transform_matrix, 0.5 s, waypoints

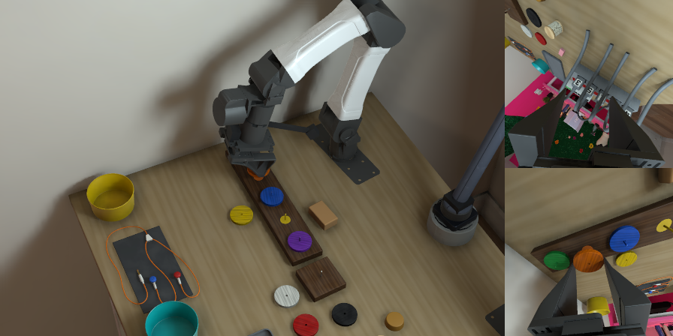R 271 -329 59, 25 -7 -97, 29 96 0, 49. L 302 336 143, 58 -41 -71, 14 90 -41, 75. Camera 939 675 1433, -36 -55 -75, -84 55 0
right matrix: -0.923 0.293 0.248 0.271 0.284 0.956 -0.073 -0.329 -0.259 0.003 -0.966 0.059; gripper: 0.049
left matrix: -0.805 0.135 0.578 0.302 -0.143 0.901 -0.410 0.336 -0.576 -0.413 -0.706 0.143; gripper: 0.075

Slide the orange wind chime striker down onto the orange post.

right matrix: -0.923 0.293 0.249 0.271 0.284 0.956 -0.073 -0.329 -0.259 0.003 -0.966 0.052; gripper: 0.039
